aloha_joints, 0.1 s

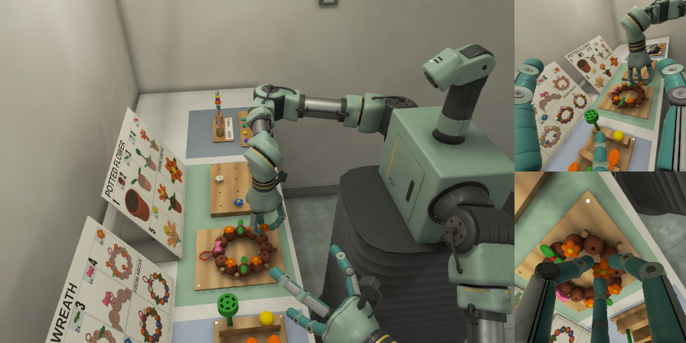R joints 93 19 -88 106 131 -113 15, 443 -31 92, 0 -1 -100, -33 94 -1, 22, tips 0 -18 147, 17 10 147, -17 10 147. L joints 12 52 31 124 -86 80 -125, 407 291 294, 52 -85 -7, -82 -52 23, 142, tips 0 82 147, 71 -41 147, -71 -41 147. Torso joints 253. Base. Camera 515 683 871, -6 -77 -63, -100 9 -1
[0.206, 0.901, 0.540, 2.158, -1.496, 1.400, -2.179, 1.00, 0.000, 0.082, 0.147, 0.071, -0.041, 0.147, -0.071, -0.041, 0.147, 1.624, 0.332, -1.535, 1.849, 2.278, -1.972, 0.255, 0.16, 0.000, -0.018, 0.147, 0.017, 0.010, 0.147, -0.017, 0.010, 0.147, 0.253, 0.000, 0.000, 0.000]

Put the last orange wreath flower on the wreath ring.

[0.208, 0.902, 0.538, 2.160, -1.497, 1.398, -2.176, 1.00, 0.000, 0.082, 0.147, 0.071, -0.041, 0.147, -0.071, -0.041, 0.147, 1.604, 0.294, -1.541, 1.838, 2.244, -1.952, 0.271, 0.05, 0.000, -0.013, 0.145, 0.010, 0.006, 0.144, -0.010, 0.006, 0.144, 0.253, 0.000, 0.000, 0.000]
